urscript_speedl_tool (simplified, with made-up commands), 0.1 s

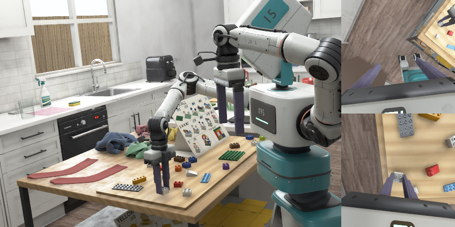R -78 606 1489, 0 100 0, 68 0 73, 30. L 155 287 1163, 0 100 0, -21 0 98, 128. Base. Camera 657, -2 20 98, 100 8 0

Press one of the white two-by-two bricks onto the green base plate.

right: speedl(in_tool([0.097, 0.050, -0.055, 0.02, 0.01, 0.23]), a=5)
right: rq_move(216)
left: speedl(in_tool([0.000, 0.000, 0.000, 0.00, 0.00, 0.00]), a=5)
left: rq_move(0)
set_base([0.000, 0.000, 0.00])
